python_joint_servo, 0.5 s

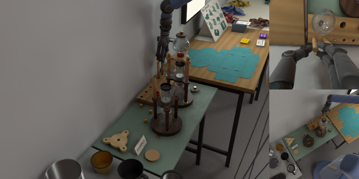R joints 85 48 -116 81 -55 1 35, 832 -444 114, 8 5 -100, 2 100 5, 8, tips 0 -16 177, 15 17 178, -15 12 179. Torso joints 935. Base. Camera 163 998 946, 44 -70 -56, -87 -50 -7
arm.servo_j([1.483, 0.832, -2.028, 1.409, -0.954, 0.012, 0.619])
arm.gripper.move(0.008)
arm.move_thumb(0.000, -0.016, 0.177)
arm.move_index(0.015, 0.017, 0.178)
arm.move_middle(-0.015, 0.012, 0.179)
torso.move(0.935)
base.move(0.000, 0.000, 0.000)

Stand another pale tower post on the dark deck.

arm.servo_j([1.560, 0.860, -2.032, 1.473, -1.009, 0.025, 0.635])
arm.gripper.move(0.000)
arm.move_thumb(0.000, -0.007, 0.173)
arm.move_index(0.015, 0.012, 0.176)
arm.move_middle(-0.015, 0.008, 0.176)
torso.move(0.932)
